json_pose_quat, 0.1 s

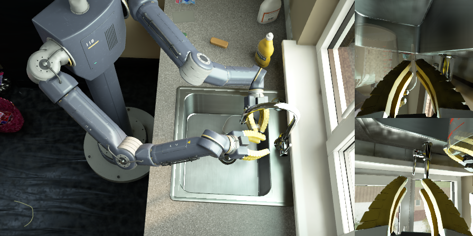R 819 79 1109, 56 66 -51, -74 67 5, 33. L 754 186 957, 59 -71 -37, 69 69 -22, 6. Camera 915 -531 2457, -28 34 -90, 78 63 -1
{"right": {"position": [0.819, 0.079, 1.109], "rotation": [0.443, -0.341, 0.799, 0.223], "gripper": 0.033}, "left": {"position": [0.754, 0.186, 0.957], "rotation": [0.475, 0.260, 0.787, -0.297], "gripper": 0.006}}

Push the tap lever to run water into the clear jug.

{"right": {"position": [0.852, 0.117, 1.094], "rotation": [0.476, -0.286, 0.797, 0.238], "gripper": 0.032}, "left": {"position": [0.754, 0.188, 0.958], "rotation": [0.475, 0.258, 0.787, -0.297], "gripper": 0.000}}
